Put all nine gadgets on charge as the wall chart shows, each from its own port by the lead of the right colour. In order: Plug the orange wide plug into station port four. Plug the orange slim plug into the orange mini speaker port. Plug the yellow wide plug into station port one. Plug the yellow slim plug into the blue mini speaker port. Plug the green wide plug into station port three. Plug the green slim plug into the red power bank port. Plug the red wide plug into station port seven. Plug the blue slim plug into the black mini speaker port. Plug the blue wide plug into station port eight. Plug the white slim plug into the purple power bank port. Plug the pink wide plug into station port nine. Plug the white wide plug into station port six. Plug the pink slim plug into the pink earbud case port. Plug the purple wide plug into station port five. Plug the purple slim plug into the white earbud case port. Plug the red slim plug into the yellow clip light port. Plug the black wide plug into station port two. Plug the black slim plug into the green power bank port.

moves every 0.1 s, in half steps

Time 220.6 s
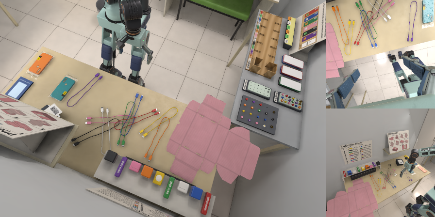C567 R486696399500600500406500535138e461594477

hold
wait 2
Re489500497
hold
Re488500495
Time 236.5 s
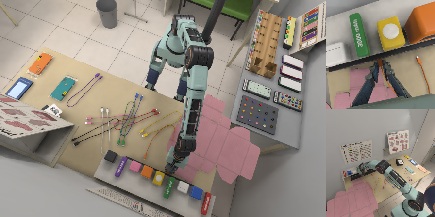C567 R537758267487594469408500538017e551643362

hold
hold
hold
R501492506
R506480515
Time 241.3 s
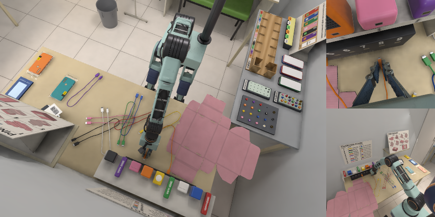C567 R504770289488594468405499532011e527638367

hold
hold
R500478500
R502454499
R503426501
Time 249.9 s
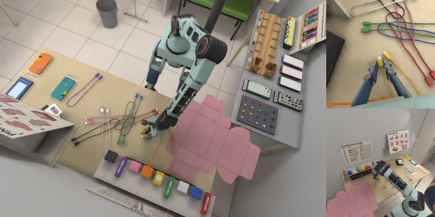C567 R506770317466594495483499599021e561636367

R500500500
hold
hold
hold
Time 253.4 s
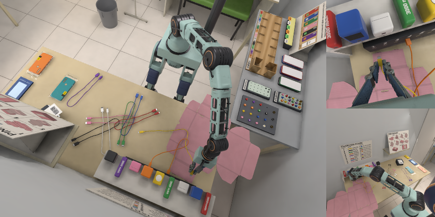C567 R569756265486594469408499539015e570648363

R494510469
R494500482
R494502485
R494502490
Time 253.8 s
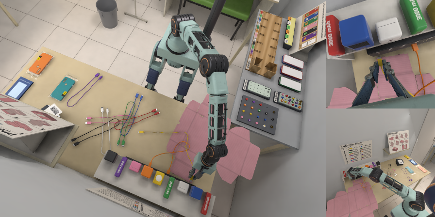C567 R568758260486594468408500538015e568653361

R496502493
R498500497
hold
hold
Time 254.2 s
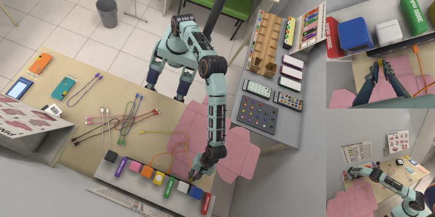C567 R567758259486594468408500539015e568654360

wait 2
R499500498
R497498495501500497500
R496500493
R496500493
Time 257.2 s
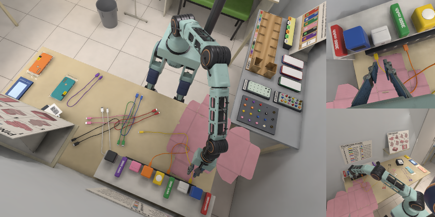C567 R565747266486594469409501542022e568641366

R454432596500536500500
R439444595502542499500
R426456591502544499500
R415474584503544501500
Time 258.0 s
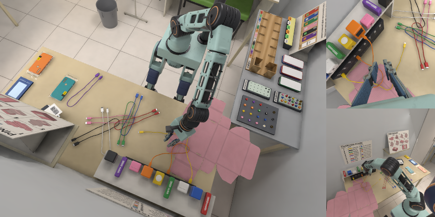C567 R530733302471594482450501587022e566616385

R395500570501544502500
R395506570500544500500
R397518566500544500500
R416548555501538502500
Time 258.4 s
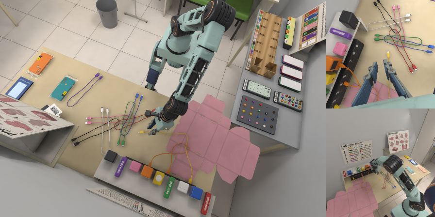C567 R507735317467594492482502598022e561615385

R443584537503526501500
R467604519501516502500
R486604508
R498580501
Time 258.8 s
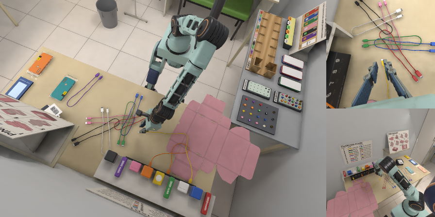C567 R498755322465594498495501600022e558626374

R502556499
R502532499
R502518499
hold
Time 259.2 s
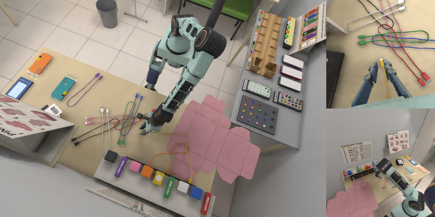C567 R499763322465594497495501600022e558631370

R500502500
hold
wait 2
R500502500
R501506502502498499500
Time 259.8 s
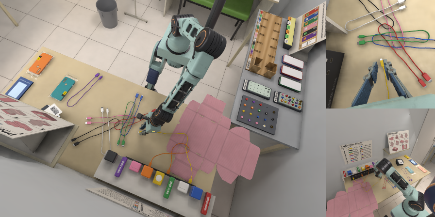C567 R499764322465594497495501600022e558631369

R504508502
R504510502
R504510502
R501508502
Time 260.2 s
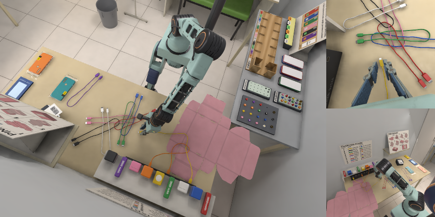C567 R499766323466594498494500600022e558632369

R503508501
R503508501502498499500
R503510501
R500510500
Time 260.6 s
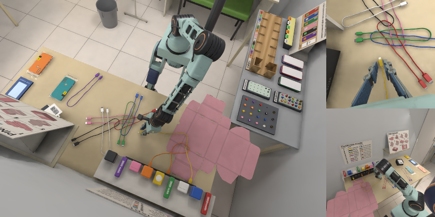C567 R500768323466594498493500600022e558634368

R500510500
R498510501
R498512501
R500512500
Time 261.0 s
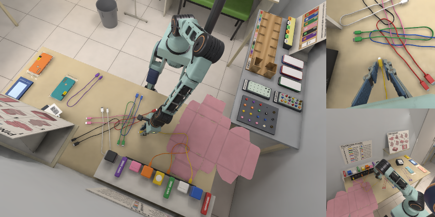C567 R500770323466594498493500600022e557635367

R502510499
R500500500
hold
hold
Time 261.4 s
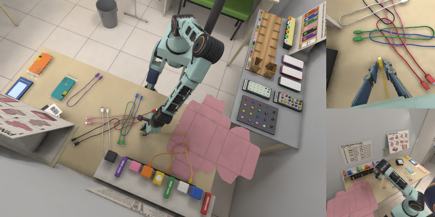C567 R500770323466594498493500600022e557635367

hold
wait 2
R501500502500500500478
hold
hold
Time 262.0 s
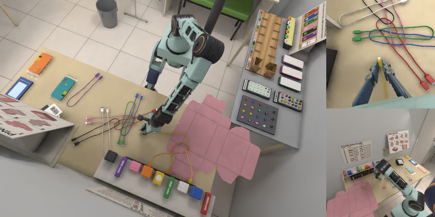C567 R500770323466594498493500600012e557635367

hold
hold
hold
hold
hold
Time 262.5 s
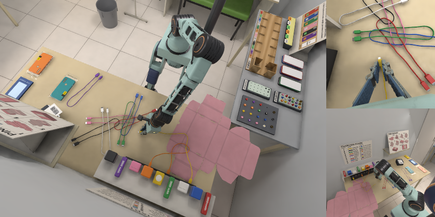C567 R500770323466594498493500600011e557635367

R502476496
R506448494
R510418494500496500500
R513398490500490500500
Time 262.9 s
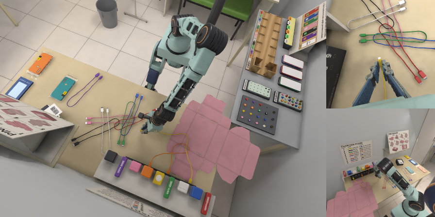C567 R501757322466594496491500600011e559629372

R516386488500480500500
R519388485502472499500
R533392474502466499500
R551406461503464501500
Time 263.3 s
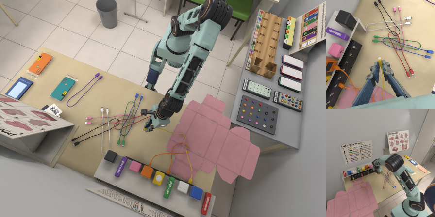C567 R507733317468594489469501595011e558613386

R572436445501464502500
R586470434500464500500
R592500428500464500500
R595518429500462500500
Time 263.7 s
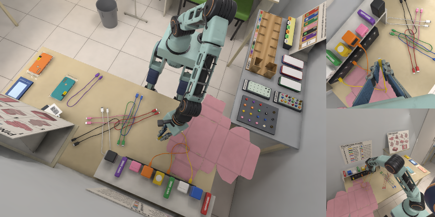C567 R526728303472594482444499583011e562612388

R595528429500462500500
R595530429497462499500
R593528430497462499500
R592526428499462498500
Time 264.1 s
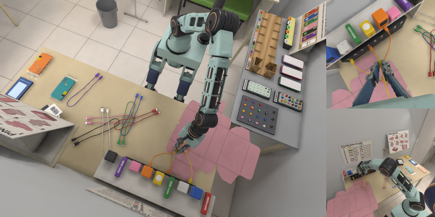C567 R547733288478594474423499564011e566619381

R593524425499462498500
R589522423499464498500
R588516417497468499500
R578512416497476499500
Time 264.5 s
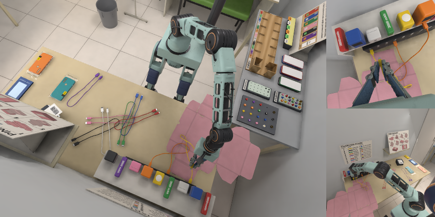C567 R567738271485594470410499543011e569631372

R555510415499486498500
R529510418499492498500
R508508442
R498502469
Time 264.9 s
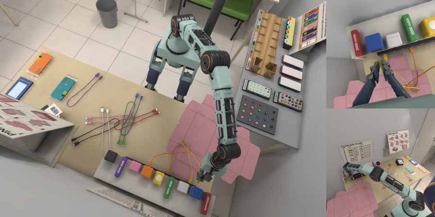C567 R573739257487594469408500538011e569649362

R494498482
R492502486
R494504490
R497500495
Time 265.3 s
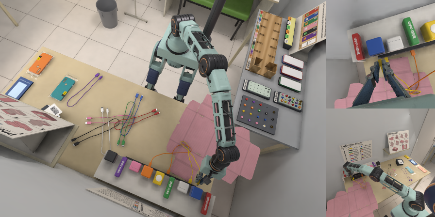C567 R571739254487594469408501539011e567652361

R498500497
hold
hold
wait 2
R499500498
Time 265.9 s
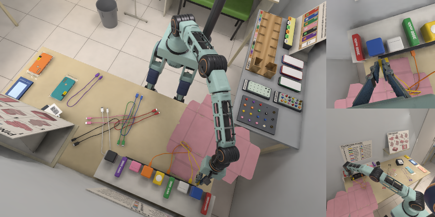C567 R571740254487594469408501539011e567653360

R498502497
R496504493499500503500
R497502490
R498500489500500500500
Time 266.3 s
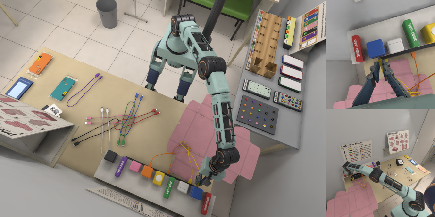C567 R571740252486594469408499539011e567655359

R496500489
R495500487
R494500485
R493500483
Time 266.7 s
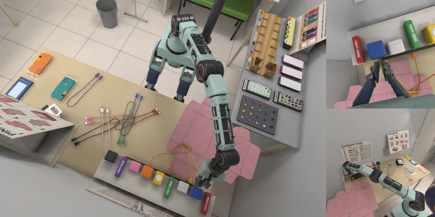C567 R570740251487594470408500539011e566660358

R491500480
R492500482
R499502498498500501500
hold
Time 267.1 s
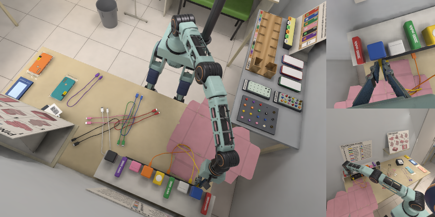C567 R570740251487594470408499538011e565662357

hold
hold
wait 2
R499500498497500499515
R497500499497500499510
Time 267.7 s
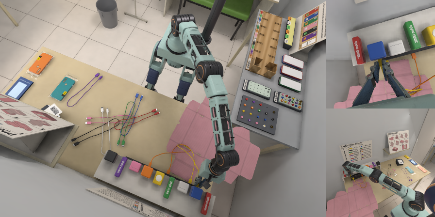C567 R570740251487594469408500538013e566660358

hold
R500500500
R501498502
R504488511
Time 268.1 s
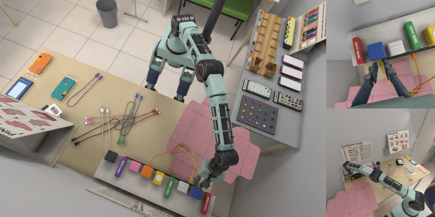C567 R570740251487594469408500538021e566659358

R507478519
R502474520
R490480522
R458480538
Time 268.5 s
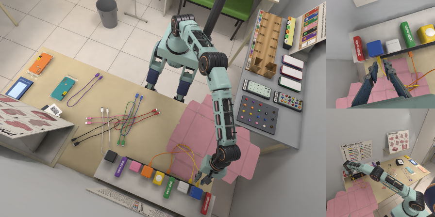C567 R570735255487594468408500538021e567649362

R425476557500498500500
R401482564500494500500
R391494563500492500500
R387502561503490501500
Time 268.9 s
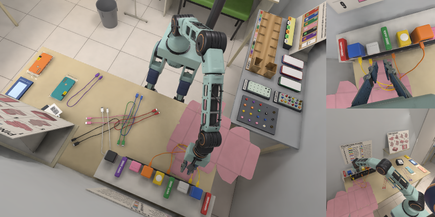C567 R550732267488593467406500535021e557630370

R391502559503490501500
R388502558503490501500
R388502558502490499500
R386502559502490499500
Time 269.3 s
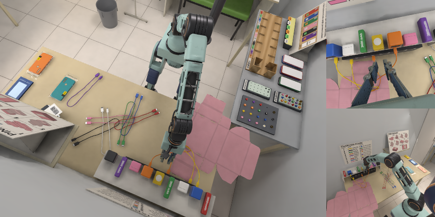C567 R526732279491594466404500527021e542621377

R389500560500490500500
R391500559500490500500
R391502559502490499500
R390502557502490499500
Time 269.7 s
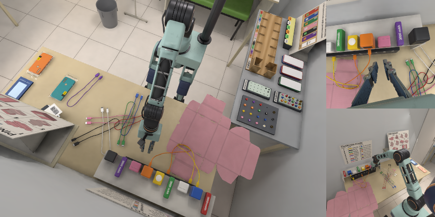C567 R502732292493594465402500519021e526616385

R391502556500490500500
R392512558500490500500
R399530554500490500500
R422564541500490500500
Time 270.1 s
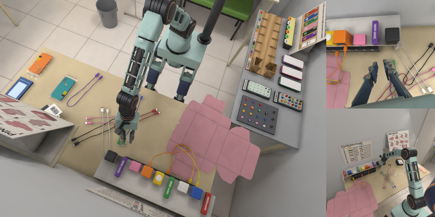C567 R478735304496593465401500512021e509617393

R451596524500490500500
R477608509
R494602501501498502500
R500574500
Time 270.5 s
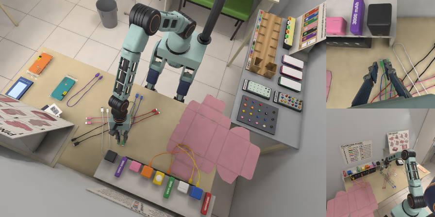C567 R471756306498594465400500507021e498629388

R502548499
R500524500
R503514501
R500506500
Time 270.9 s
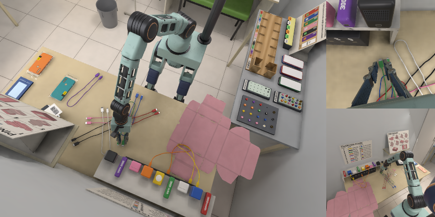C567 R472764306497594465400500507021e496634386

R500502500
R500500500
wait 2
R500502500
R501506502
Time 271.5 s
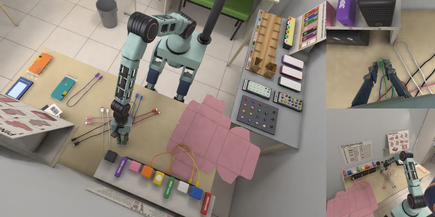C567 R472764306497594465400500507021e496634386

R501508502
R501510502502502499500
R501510502
R502510503502502499500
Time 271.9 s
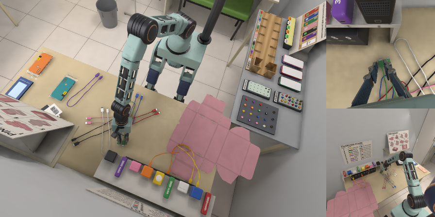C567 R472766307497594465400500508021e496635385

R502510503
R501510502
R500510500
R499510498
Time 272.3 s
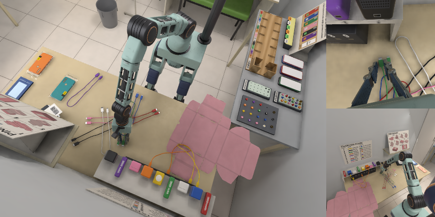C567 R472768307497594466400500508021e496636384

R499512498
R500512500
R500512500
R500500500
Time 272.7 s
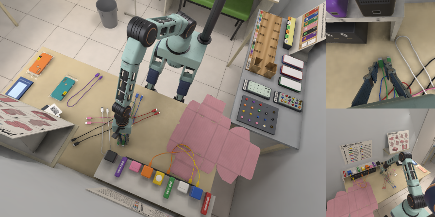C567 R472770307497594466400500508021e496637383

hold
hold
hold
hold
hold
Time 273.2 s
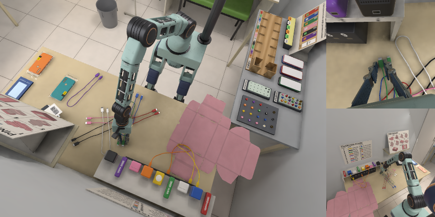C567 R472770307497594466400500508021e496637384

R500500500500500500479
hold
hold
hold
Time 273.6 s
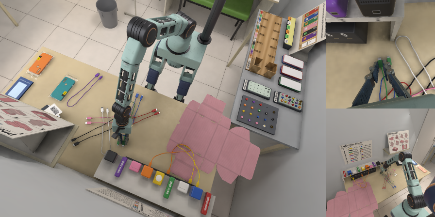C567 R472770307497594466400500508015e496637384

hold
hold
hold
hold
R505474504
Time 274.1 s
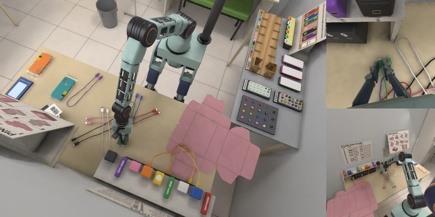C567 R472770307497594466400500508015e496637384

R510446510
R515414519
R519396528500498500500
R521386536499494498500
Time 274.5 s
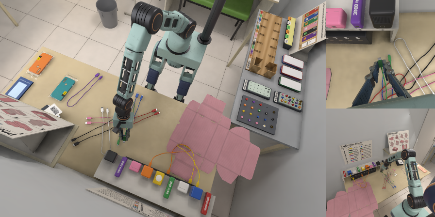C567 R475753311497594465400500508015e501624391

R524386542499488498500
R523386544497484499500
R524386549495482499500
R524388549496480498500
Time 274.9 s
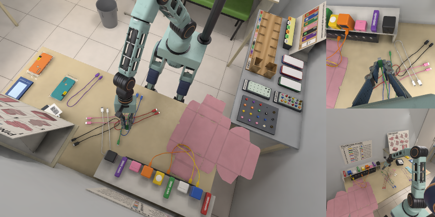C567 R480728321500593462400499498015e508608410

R523388547496480498500
R523382544496478498500
R521382541496478498500
R517380534495480496500
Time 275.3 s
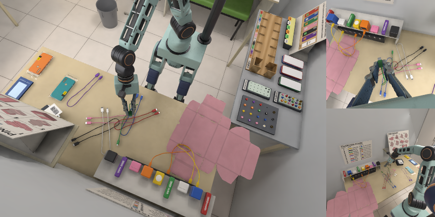C567 R484703331506591460402499483015e519598426

R516378528495480496500
R514376520495478496500
R511372515496478498500
R509376508496480498500
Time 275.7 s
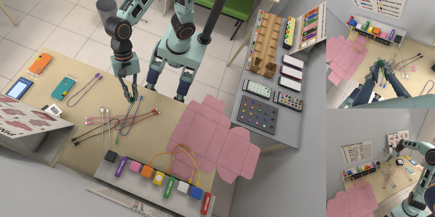C567 R487676336514590458405500468015e530594433

R508372507494480497500
R507372505494480497500
R507374505495480496500
R506376503495480496500
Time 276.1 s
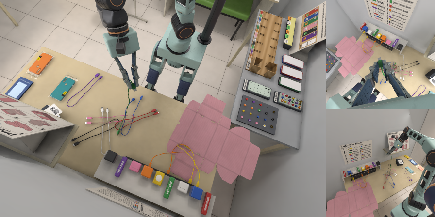C567 R489649337521588457411499455015e531593434

R505376504496482498500
R506386506498488497500
R506398503498494497500
R503424501
